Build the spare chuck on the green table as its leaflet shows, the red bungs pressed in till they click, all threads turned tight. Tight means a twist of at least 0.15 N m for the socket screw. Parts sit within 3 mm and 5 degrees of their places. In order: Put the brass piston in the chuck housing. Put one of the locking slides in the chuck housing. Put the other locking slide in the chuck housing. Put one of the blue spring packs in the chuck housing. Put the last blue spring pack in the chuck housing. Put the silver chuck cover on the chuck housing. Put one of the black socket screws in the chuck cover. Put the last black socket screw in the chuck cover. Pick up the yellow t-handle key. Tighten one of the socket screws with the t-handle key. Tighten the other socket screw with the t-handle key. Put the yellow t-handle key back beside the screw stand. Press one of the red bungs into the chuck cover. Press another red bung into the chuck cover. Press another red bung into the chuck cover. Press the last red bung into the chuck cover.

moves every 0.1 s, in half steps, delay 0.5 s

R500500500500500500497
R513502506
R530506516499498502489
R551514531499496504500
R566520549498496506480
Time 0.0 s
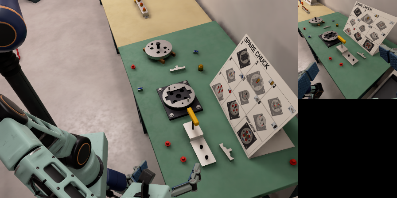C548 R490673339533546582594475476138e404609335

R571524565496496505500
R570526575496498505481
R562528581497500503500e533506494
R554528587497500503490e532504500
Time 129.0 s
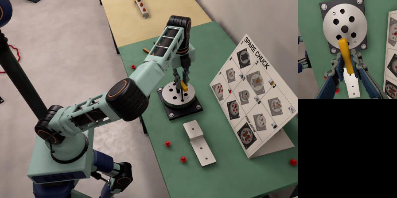C548 R503713453500600500595500532017e464644374

R499498504501604498500
R499498504501604498500e477472518
R501498503502604501500
R503498503502606501500
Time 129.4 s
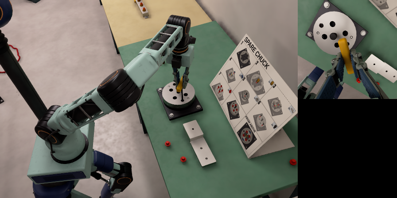C548 R503713454499600500589500454017e459637377

R501498504500606500500
R501498504501604498500
R503498503501606498500
R504498501502596501500
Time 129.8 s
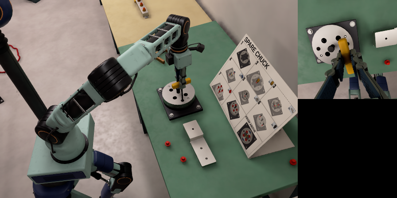C548 R502714454500600500538500408017e454630381

R502498501500558500500
R501498503501522498500
hold
hold
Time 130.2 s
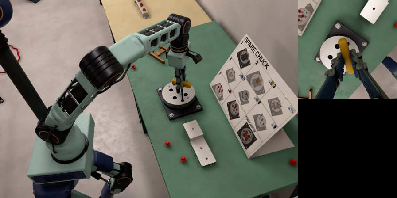C548 R502714455500600500459500409017e449625387

R502498501503514499500
R502498501501530498500
R502498501501538498500
R502498501501538498500e496496501
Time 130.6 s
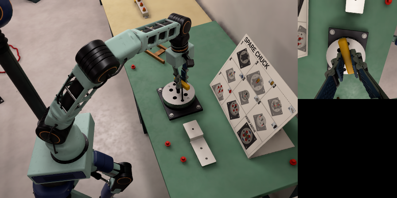C548 R503714455500600500422499437017e447622390

R502498501503536499500e505502491
R502498501503536499500
R502498501502538501500
R502498501500538500500
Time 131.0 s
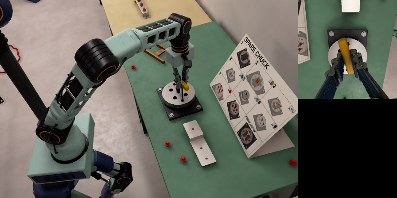C548 R503714455499600500416499446017e446622391

R500498500501536498500e495496503
R500498500501536498500
R502498501502538501500
R502498501502538501500
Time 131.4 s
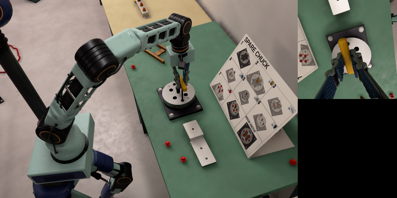C548 R503714455500600500403500476017e446622391

R502498501500528500500
R500500500500488500500
hold
hold
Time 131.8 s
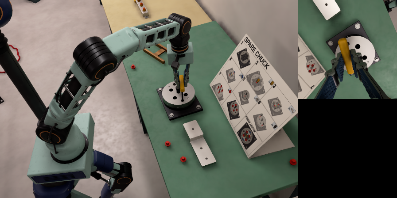C548 R503713455500600500400500500017e445621392

hold
hold
R500478500
R500458500500492500500
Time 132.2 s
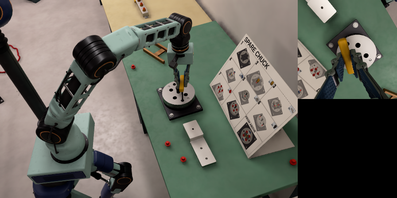C548 R503713455500600500400500509017e445621393

R497458501500458500500e502502486
R499468504500426500500e519516473
R498474506498412499500e523520474
R497476510498408499500
R496478513500408500500
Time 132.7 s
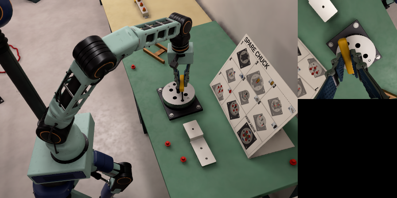C548 R503713455499600500400499508017e444620393

R495484515500410500500
R494486517501408498500
R494490519501408498500
R494492519500408500500
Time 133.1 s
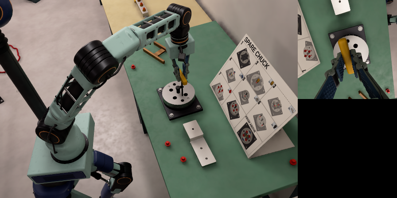C548 R503704455500600500407500462017e447622389

R494494519500410500500e528528499
R493496521501410498500
R494496519501408498500
R494498519500410500500
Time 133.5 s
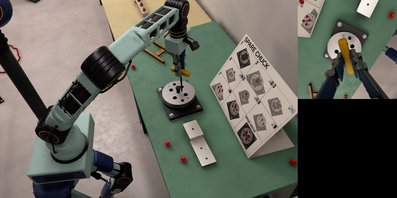C548 R502700459500600500454500411017e451626387

R496500520498410499500
R493500521498408499500
R493500521501408498500
R494502519501410498500
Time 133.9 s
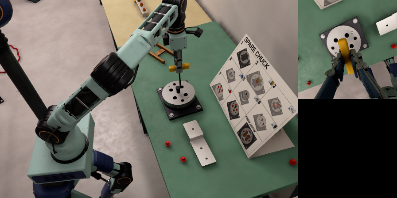C548 R501698463501600500522500403017e456631386

R494504519500408500500
R493504521500408500500
R494504519500408500500
R494506519500410500500
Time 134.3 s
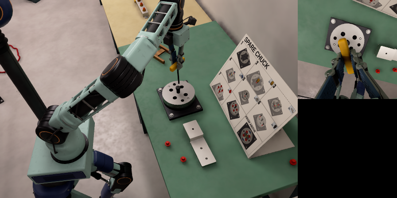C548 R500698467500600500575500433017e461637388

R496510520501408498500
R496512518501410498500
R493514516500408500500
R495518515500408500500
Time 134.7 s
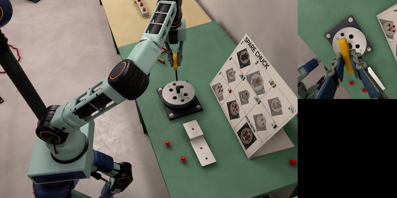C548 R498699472500600500600500506017e465642391

R496520513501408498500e518534510
R497524510501410498500
R498526506501416498500
R499526504500438500500
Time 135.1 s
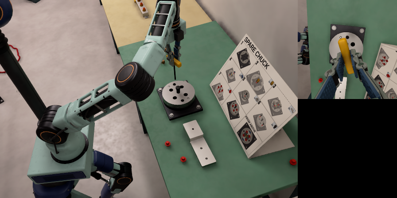C548 R497700476500600501573500569017e468647394

R499522502498460499500
R500514500500480500500
R500504500500494500500
hold
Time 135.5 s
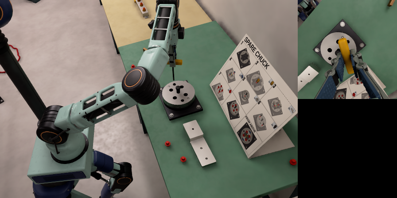C548 R496705479500600501511499599017e472654395

hold
hold
R502502501
R501506503
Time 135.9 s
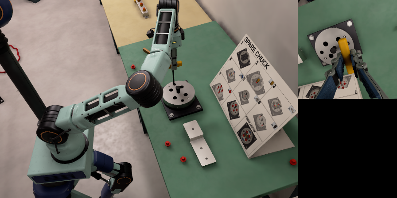C548 R496710480500600500477500597017e473658396

R501508503
R502508501
R500508500
R500508500
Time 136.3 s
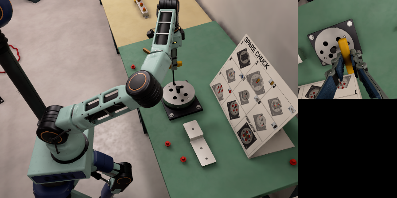C548 R496710480500600500477500597017e473658396

R500510500
R500508500
R500500500
hold
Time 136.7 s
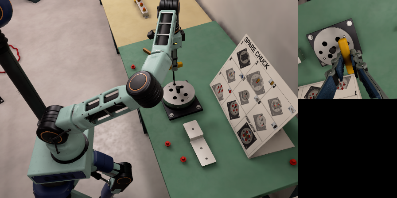C548 R496711480500600500477500597017e474659396

hold
hold
hold
hold
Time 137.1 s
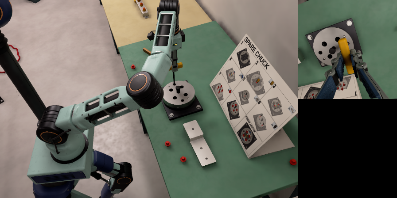C548 R496712480500600500477500597017e474659396

R498500499500542500500
R499500497500586500500
R499500497501600503500
R499500497501600503500e491480495
R498500499499600502500
R497500501500600500500
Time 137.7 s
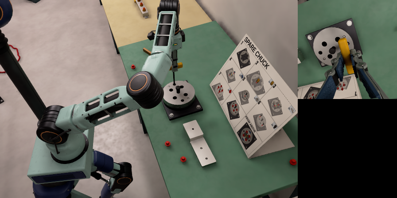C548 R496712480500600500481500598017e474659396

R497500501500602500500e489476503
R497500501500600500500
R497500501502600501500
R497500501502602501500
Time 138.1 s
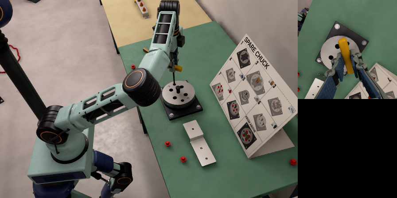C548 R496712479500600500553500585017e472654394

R499500504502600501500
R499500504500600500500e485478508
R499500504500600500500
R499498504502602501500
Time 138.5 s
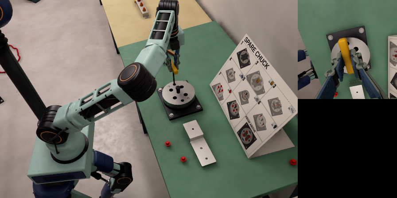C548 R495712479500600500597500524017e469649395

R499498504502600501500
R501498504502600501500
R501498504502602501500
R501498504502600501500e482478509
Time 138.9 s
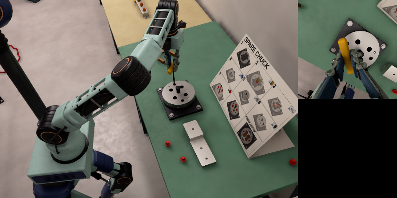C548 R495713480500600500586500450017e465643396

R501500504503600499500
R501500503502600501500
R503498503502600501500
R503498503500602500500
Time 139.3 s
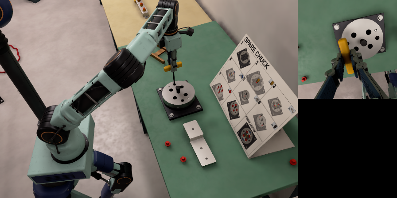C548 R495713480500600500527500404017e461637398

R501498503500600500500
R501498503503598499500
R502500501502602501500e482484511
R502500501502594501500
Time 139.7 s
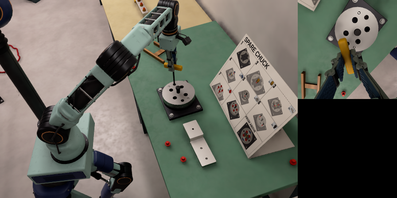C548 R495713480500600500461500408017e457632401

R502498501502556501500
hold
hold
hold
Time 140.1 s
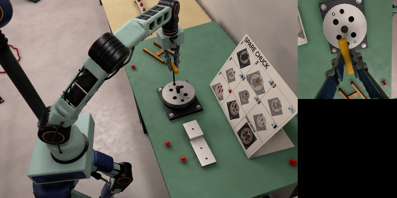C548 R495713480500600500408500462017e452628405

R499494502501490498500
R499490502501482498500
R500490500502486501500
R501494498502488501500
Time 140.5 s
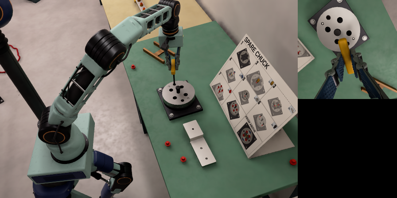C548 R496713480500600500400500505017e450626407

R501498498500456500500
R497500501498416499500
R498500499498398499500
R498500499501398498500e525520481
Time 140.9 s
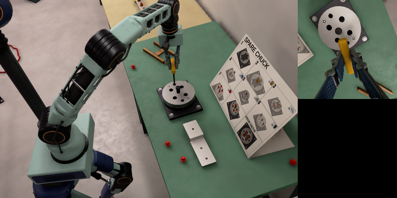C548 R495711481501600500400501497017e450626407

R496500499501394498500
R497500497500394500500
R497500497498398499500
R499500497501398498500
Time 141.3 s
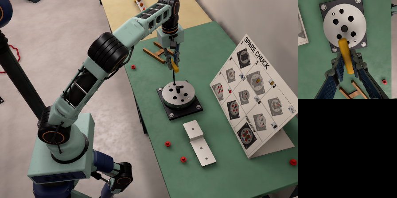C548 R495711481500600500407500463017e451627405

R499500497500394500500
R501500498500394500500e525530487
R501500498499396497500
R499500496501396498500
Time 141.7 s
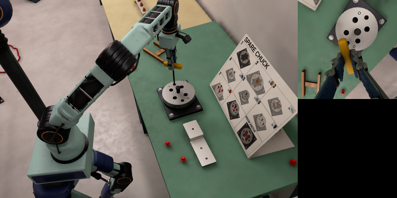C548 R495711480500600500471500404017e456632401

R501500498501396498500
R503502497500396500500e521532492
R503502497498396499500
R503500499499396497500
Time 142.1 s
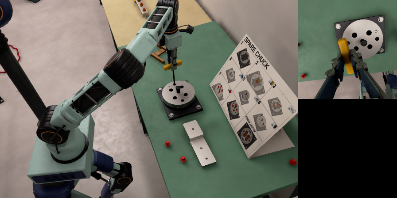C548 R495711480500600500540500408017e461637398

R500500500501394498500
R500500500500396500500e518532495
R503500499500396500500
R504500501501396498500
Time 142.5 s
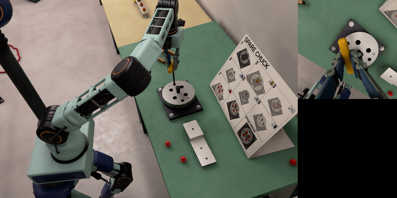C548 R495711479500600500597500474017e466643395

R504500501499396497500
R502500501499394497500e513528506
R501500503500396500500
R499500502500394500500
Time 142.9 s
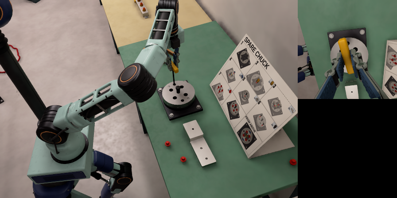C548 R495711479500600500590500543017e469649395

R499500502499394497500
R499500502499402497500e501500504
R501500503500440500500
R502500501500480500500
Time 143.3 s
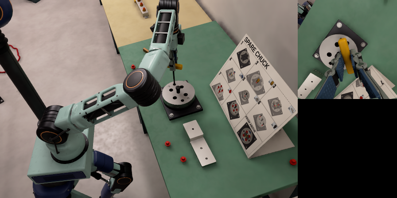C548 R496711480500600500532500595017e472655395

R500500500500498500500
hold
hold
hold
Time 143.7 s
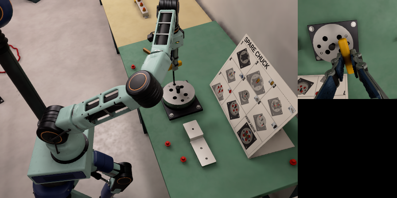C548 R496711480500600500450500587017e473658396

hold
R502502501
R503506499
R500508500
R500506500
R500504500
hold
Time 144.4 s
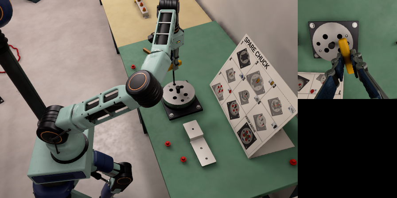C548 R496711480500600500447500585017e473658396

hold
hold
R501500498500544500500
R499500497500590500500
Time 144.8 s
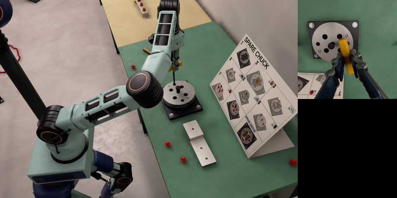C548 R496712480500600500448500585017e474659396

R499498497500606500500
R499498497500608500500
R499498497500606500500
R498498499500606500500
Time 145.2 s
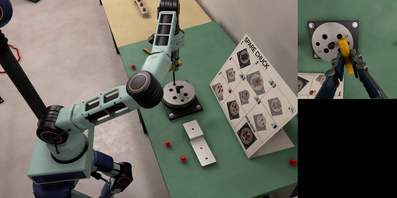C548 R496712480500600500451500587017e474659396

R498498499500608500500
R497498501500606500500
R497498501500606500500
R497498501500606500500e483474501
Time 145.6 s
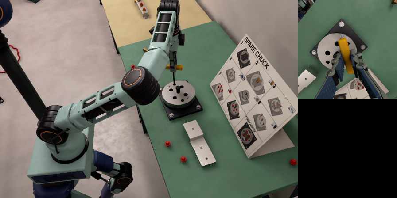C548 R496713479500600500529500596017e471653395

R497498501502606501500
R497498501502608501500
R499498504500608500500
R499498504500608500500
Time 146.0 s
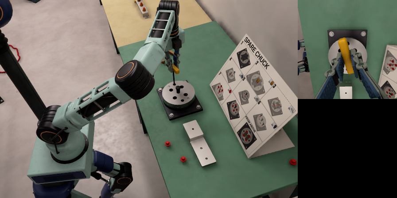C548 R495713479500600500590500544017e468647395

R499498504500606500500
R499498504500606500500
R501498504500606500500e479478512
R501498504500606500500
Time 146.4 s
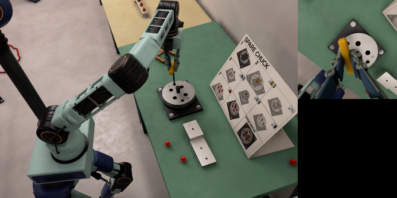C548 R495713479500600500593501464017e464641396

R501498503503608499500
R501498503503608499500
R503498503500608500500
R503498503500606500500
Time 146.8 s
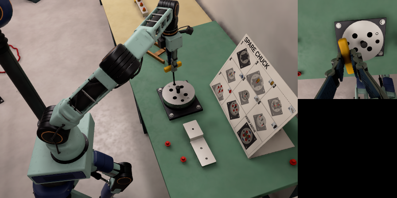C548 R495713480499600500547500412017e459634400

R503498503500606500500
R504498501501606498500
R504498501501606498500
R502498501503598499500
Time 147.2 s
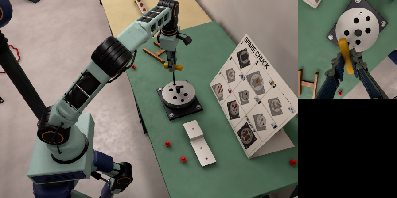C548 R495713480500600500457500410017e454629403

R502498501503562499500
hold
R501498503501502498500
hold
